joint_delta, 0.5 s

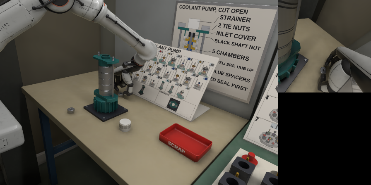R joints 13 50 73 14 84 -144, 685 -13 14, 0 0 -100, 1 100 0, 21, tips 24 36 155, 24 97 157, 9 62 105, -14 57 94, -30 55 84. Torso joints 437. Base. Camera 46 -711 457, 68 61 -41, 69 -72 7

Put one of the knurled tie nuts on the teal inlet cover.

R500502503504495498495t501505500i501495500m500500500r500500499l501500500 B500500500
